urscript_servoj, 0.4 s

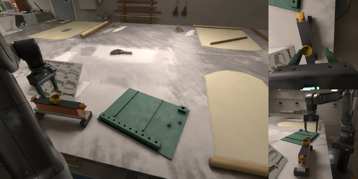R joints 12 33 68 0 80 -39, 572 -171 254, 0 0 -100, -46 89 1, 74. Torso joints 482. Base. Camera -110 -65 677, 53 -59 -61, -74 -67 0
servoj([0.2026, 0.5690, 1.1818, 0.0035, 1.3932, -0.6861])
rq_move(84)
set_torso([0.482])
set_base([0.000, 0.000, 0.0000])

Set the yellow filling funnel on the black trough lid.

halt
